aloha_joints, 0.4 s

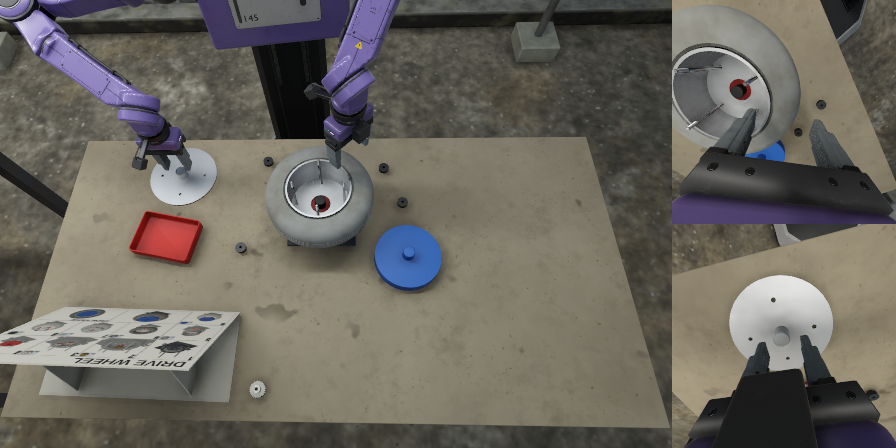R joints 49 88 108 135 -81 -89 -96, 335 -309 63, 0 0 -100, 14 99 0, 46. L joints 150 9 25 115 -16 -51 92, 437 127 189, 0 0 -100, -62 79 0, 76. Torso joints 730. Base. Camera 968 67 957, -42 1 -91, 11 99 -3
[2.620, 0.151, 0.441, 2.012, -0.271, -0.886, 1.600, 0.80, 0.854, 1.535, 1.886, 2.362, -1.422, -1.558, -1.676, 0.49, 0.730, 0.000, 0.000, 0.000]

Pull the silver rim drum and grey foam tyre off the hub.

[2.456, 0.059, 0.388, 1.992, -0.370, -0.674, 1.576, 0.80, 0.897, 1.377, 2.089, 2.384, -1.159, -1.889, -1.225, 0.49, 0.730, 0.000, 0.000, 0.000]
